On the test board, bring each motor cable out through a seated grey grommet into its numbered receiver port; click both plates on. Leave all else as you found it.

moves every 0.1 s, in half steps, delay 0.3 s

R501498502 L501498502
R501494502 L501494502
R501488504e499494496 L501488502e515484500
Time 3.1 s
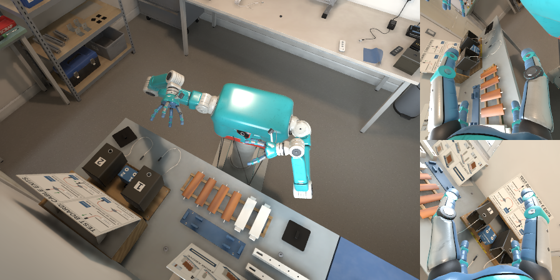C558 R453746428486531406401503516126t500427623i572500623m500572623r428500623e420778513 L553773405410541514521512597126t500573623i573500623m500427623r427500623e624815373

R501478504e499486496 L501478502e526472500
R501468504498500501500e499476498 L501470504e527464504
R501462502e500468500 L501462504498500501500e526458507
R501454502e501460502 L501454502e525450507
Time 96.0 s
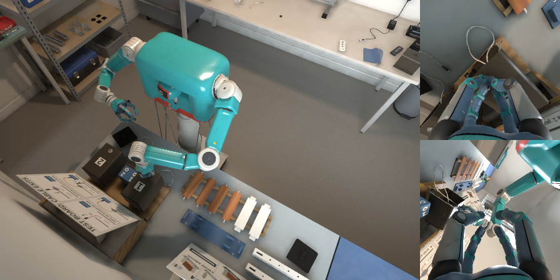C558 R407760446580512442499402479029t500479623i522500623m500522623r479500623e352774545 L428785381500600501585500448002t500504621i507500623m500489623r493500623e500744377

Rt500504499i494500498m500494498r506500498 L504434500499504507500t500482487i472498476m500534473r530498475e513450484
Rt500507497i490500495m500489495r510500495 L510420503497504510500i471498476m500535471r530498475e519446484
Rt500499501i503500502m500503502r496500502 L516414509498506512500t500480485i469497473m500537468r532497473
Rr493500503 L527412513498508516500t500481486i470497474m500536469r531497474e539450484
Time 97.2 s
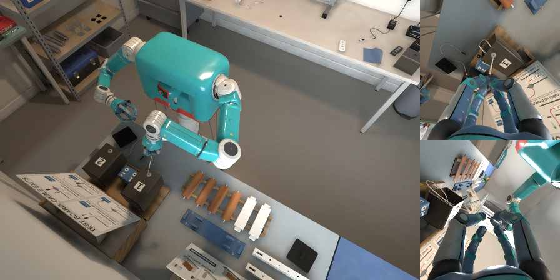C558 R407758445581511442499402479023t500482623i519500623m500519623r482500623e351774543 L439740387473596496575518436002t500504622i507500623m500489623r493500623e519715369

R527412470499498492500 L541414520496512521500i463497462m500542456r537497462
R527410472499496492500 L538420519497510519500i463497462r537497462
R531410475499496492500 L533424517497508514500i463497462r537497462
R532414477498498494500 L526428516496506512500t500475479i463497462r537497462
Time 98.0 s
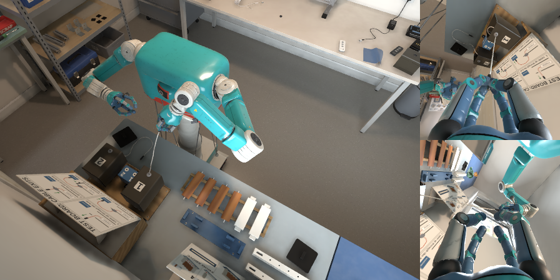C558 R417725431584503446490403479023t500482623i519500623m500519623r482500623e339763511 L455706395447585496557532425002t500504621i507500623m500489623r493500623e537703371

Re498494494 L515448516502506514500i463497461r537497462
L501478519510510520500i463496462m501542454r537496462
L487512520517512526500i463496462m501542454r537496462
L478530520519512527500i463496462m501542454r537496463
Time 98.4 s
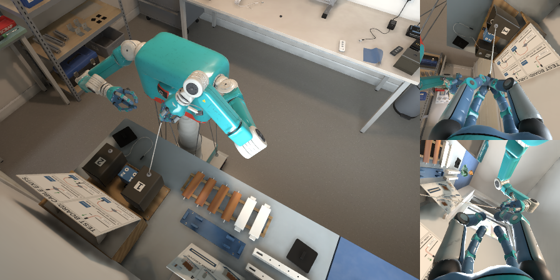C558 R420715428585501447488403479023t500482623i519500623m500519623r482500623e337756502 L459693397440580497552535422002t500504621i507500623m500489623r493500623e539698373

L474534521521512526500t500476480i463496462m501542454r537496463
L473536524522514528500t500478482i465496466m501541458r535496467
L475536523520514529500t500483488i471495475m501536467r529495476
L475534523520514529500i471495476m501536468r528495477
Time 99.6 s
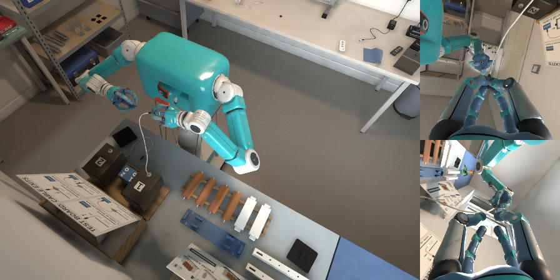C558 R420715428585500447488403479023t500482623i519500623m500519623r482500623e337756502 L445708411413527541496580441002t500505622i507500623m500489623r492500623e540746376

L486518514511506517500t501484489i472494477m501539462r529494477
L492508507506504509500i472494478m501538463r529494477
Li472494477m501538462r529494477
L501498502i472494478m501539462r529494477
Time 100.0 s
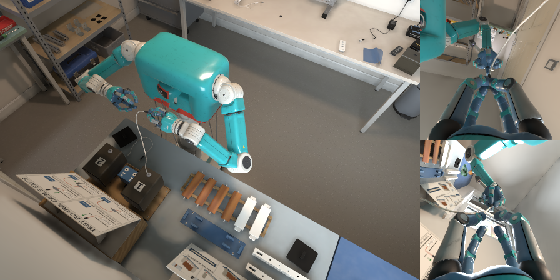C558 R420715428585500447488403479023t500482623i519500623m500519623r482500623e337756502 L440714416414504551477585454002t500505622i507500623m500489623r492500623e536765385

Li472494478m501539462r529494477
Li472494478m501539462r529494477
Li472494478m501539461r529494477
Li472493478m501539461r529493477
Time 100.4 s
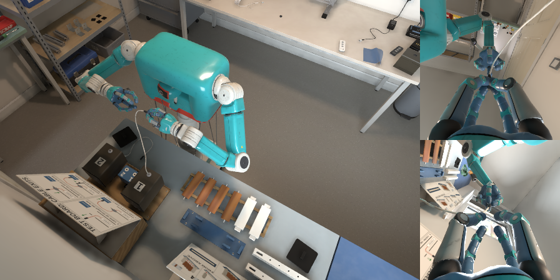C558 R420715429585500447488403479023t500482623i519500623m500519623r482500623e337756502 L439715416415500553473586456002t500505622i507500623m500489623r492500623e535768388

Li472493478m501538462r529493477
Li473493478m501538462r529493477
L501498504i472493478m501539461r529493477
Li472493478m501539461r529493477
Li473493478m501538462r529493477
Li473493478m501538462r529493477
Li473493478m501539461r529493477
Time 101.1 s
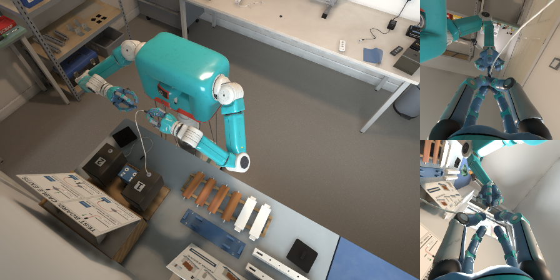C558 R420715428585500447488403479023t500482623i519500623m500519623r482500623e337756502 L439716417415500553473586456002t500505622i507500623m500489623r492500623e535768388

Li473493478m501539460r529493477
Li473493478m501538461r529493477
Li473493478m501538461r529493477
Li473493478m501538461r529493477
Li473493479m501538462r529493477
Li473493479m501538462r529493477
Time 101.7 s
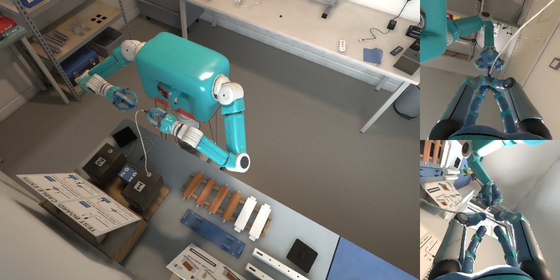C558 R420715429585500447488403479023t500482623i519500623m500519623r482500623e337756502 L439716417415500553473586456002t500505622i507500623m500489623r492500623e535768388

Li473492479m501538462r529493477
R508502499499500496500i499500500m500499500r501500500 Li473492479m501538462r529493477
R521510494494500491500 Li473492479m501538462r529492477
R534514488491500489500 Lt500484490i473492479m501538462r529492477
R543510483491502489500 Li473492479m501538461r529492477
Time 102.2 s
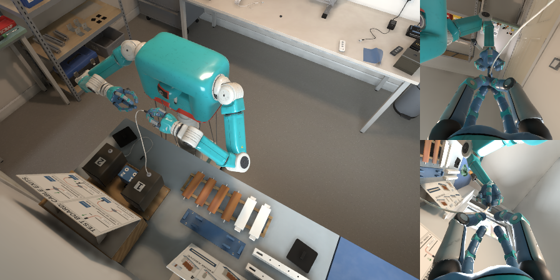C558 R421715428585500447487403479023t500482623i519500623m500519623r482500623e337756502 L439716417415500553473586456002t500505622i507500623m500489623r492500623e535768388

R544504480494502491500 Li473492479m501538461r529492477
R537498481 Li474492479m501538461r529492477
R530496484 Li474492479m501538461r529492477
R523494488 Li474492480m501538462r529492477
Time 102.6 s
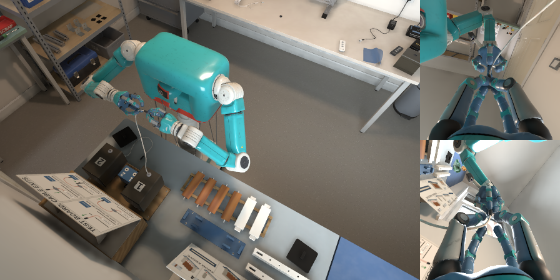C558 R428718425584490447479403485022t500482623i518500623m500518623r482500623e342763499 L439716417415500553473586456002t500505622i507500623m500489623r492500623e535768388

R516496491 Li474492480m501538462r529492477
R509496496 Li474492480m501538461r529492477
Lt500484489i474492480m501538461r529492477
Li474492480m501538461r529492477
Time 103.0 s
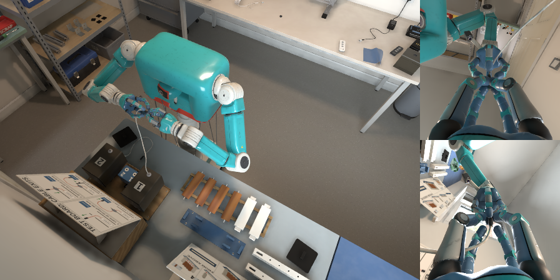C558 R434717422584489447478403485022t500482623i518500623m500518623r482500623e346764492 L439716417415500553473586456002t500505622i507500623m500489623r492500623e535768388

Li474492480m501538461r529492477
Rt500505500i495500500m500495500r505500500 Li474492480m501538461r529492477
Li474492480m501538461r529491477
Rt500505500i494500500m500495500r505500500 Li474492480m501538461r529491477
Rt500505500i494500500m500495500r505500500 Li474492480m501538461r529491477
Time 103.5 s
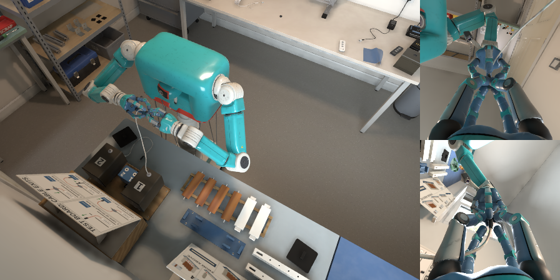C558 R435717421584489447478403485022t500482623i518500623m500518623r483500623e347764490 L439716417415500553473586456002t500505622i507500623m500489623r492500623e535768388

Rt500505500i494500500m500495500r505500500 Li474492480m501538461r529491477
Rt500505500i494500500m500495500r505500500 Li474492480m501538461r529491477
Rt500505500i494500500m500499500r506500500 Li474492480m501538461r529491477
Rt500505500i499500499m500500499r501500499 Li474492480m501538461r529491477
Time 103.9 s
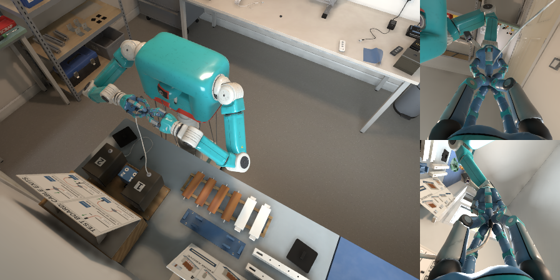C558 R435717421584489447478403485011t500488623i511500624m500512624r488500623e347764490 L439716417415500553473586456002t500505622i507500623m500489623r492500623e535768388

Rt500504497i491500495m500491495r508500495 L501496502i474493480m501538461r529491477
Rt500514490i476500483m500475484r523500484 Li474493480r529491477
Rt500522483i466500471m500464472r534500472 Li474493480m501538461r529491477
Rt500524481i464500466m500463467r536500468 Li474493481m501538461r529491477
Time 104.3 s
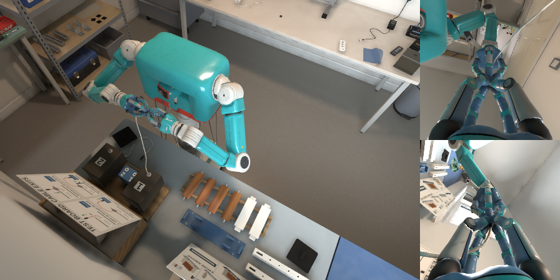C558 R434717421584489447478403485006t500492624i509500625m500512624r490500624e347764490 L439716417415500553473586456002t500505622i507500623m500489623r492500623e535768388

Rt500522482m500463467 Li474493481m501538461r529491477
Ri465500467 Li474493481m501538461r529491477
Rm500463468 Li474493480m501538461r529491477
Rt500521483 Li474493480r529491477
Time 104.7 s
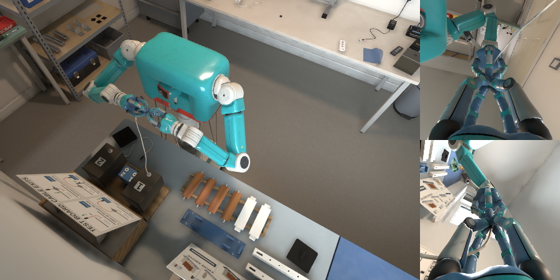C558 R435717421584489447478403485002t500495622i507500623m500510623r492500623e347764490 L439715417415500553473586456002t500505622i507500623m500489623r492500623e535768388

Li474493480r529491477
Li474493480r529491477
Li474493480r529491477
Li474493480r529491477
Li474493480r529491477
Ri465501468r534501469 Li474493480r529491477
Ri465501468r534501469 Lt500483488i474493480r529491477
Ri465502468r534502469 Lt500490494i485497491m501526482r518495489
Ri465502468r534502469 Lt500499500i498500500m500503499r502499500
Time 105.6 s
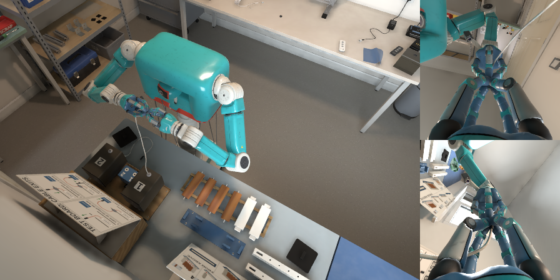C558 R435717421584489447478403485002t500495621i507500623m500511623r492500623e347764490 L439715417415500553473586456002t500505622i507500623m500489623r492500623e535768388

Rt500521484i465502468r534502469 Lt500501500i501500500m500499500r499500500
Ri465502468r534502469 Lt500503500i502500500m500498500r498500500
Ri465502468m500463467r534502469 Lt500503499i503500499m500497499r497500499
Ri465502468r534502469 Lt500508500i507500499m500494499r493500499
Ri465502468r534502469 Lt500513500i514500499m500488499r488500499
R501498502i465502468r534502469 Li511500500m500492501r490500500
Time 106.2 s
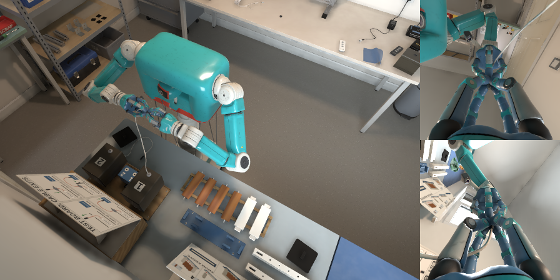C558 R435717421584489447478403485002t500495621i507500623m500511623r492500623e347764490 L439715417415500553473586456007t500507623i509500624m500487624r489500624e535768388

Ri465502468r534503469 Lm500496500
Ri465503468r534503469
Ri465503468r534503469 Lm500501500r499500500
Rt500520484i465503468r534503469
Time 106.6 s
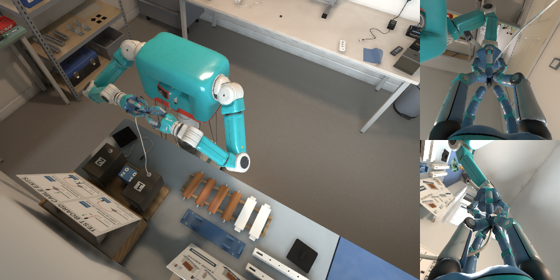C558 R435717421584489447478403485002t500495621i507500623m500511623r492500623e347764490 L439715417415500553473586456027t500519623i519500623m500479623r481500623e535768388

Ri465503468r534503469 L511498496
Ri465503468r534503469 L530498484
Ri465503467r534503468 L544502476502500499500
Ri465503467r534503468 L549508476505500496500
